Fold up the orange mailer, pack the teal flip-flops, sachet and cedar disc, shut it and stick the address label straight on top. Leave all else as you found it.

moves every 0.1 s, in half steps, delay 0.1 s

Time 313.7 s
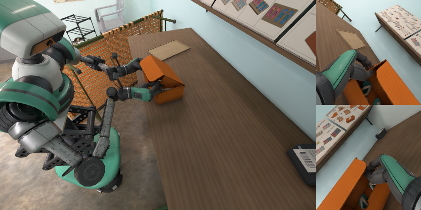C548 R496615387571510570571500429000t514544622i524548624m507552624r490543555l478542551e429637294 L484613433599509487486500401002t516465624i523448625m506448624r490458556l478458551e386636478

Lt502485495i498508497
R500508494t503512496i498495498
R483498466t502507498i499498499m499497499r500499502l500499501
R469484432497498503500t501499500i500504500m500502500r500499504l501498505
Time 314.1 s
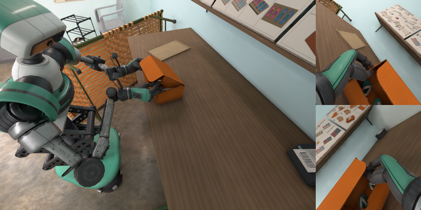C548 R496615386570510570571500429000t514544623i524548625m507552624r490543555l478541551e429637293 L484614433599509486486500401002t516465624i523448625m506448624r490458556l478458551e386636478

R479464419482488505500t501493501i501509501m500505501r500498508e482434398
R496452429467476510500i501507500r500499505e493396391
R514450451457470512500i500505500l500500502e498384409
R527454470451466513500r500500502l500500502 Lt500485495i499506497
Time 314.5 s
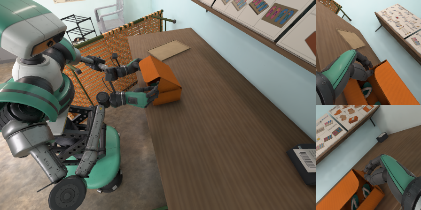C548 R493608371561526575579493439003t515538624i525556625m506556625r490541562l479539556e425624274 L485614433599509486486500401000t516464624i523449625m506449623r490458556l478458551e386636478

R534456483450464511500
R538458491449462508500r500500502l500500502
R540460501452460505500r500500502
R540460509456458501500l500500502
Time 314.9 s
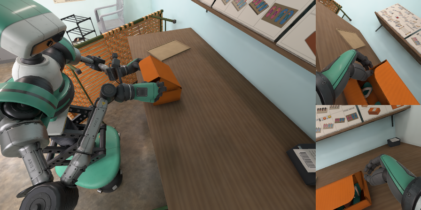C548 R499599367537557573593482467005t515537624i524557625m506557625r490541565l478539558e427605265 L485614433599510486486500401000t516464624i524449625m506449623r490458556l478458551e386636478

R538462521459454495500
R536466529461452489500l501500501
R530470538467450486500
R527476545472450483500
